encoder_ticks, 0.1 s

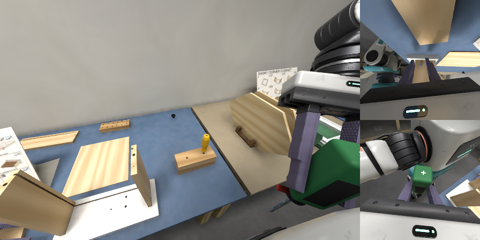R joints 146 83 -117 126 -19 106 101, 159 -240 376, -54 46 -70, 64 77 0, 42. L joints 75 74 -113 63 -25 84 -118, 360 405 52, -9 -81 -59, 99 1 -16, 37. Torso joints 386. Base. Camera 151 -26 565, 73 -23 -64, -30 -95 0
3706,2991,722,3483,1827,3257,3195,42,2898,2886,758,2770,1760,3001,700,37,386,0,0,2048

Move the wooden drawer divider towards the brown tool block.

3706,2990,723,3482,1828,3257,3195,32,2935,2931,770,2759,1679,2993,726,77,386,0,0,2048
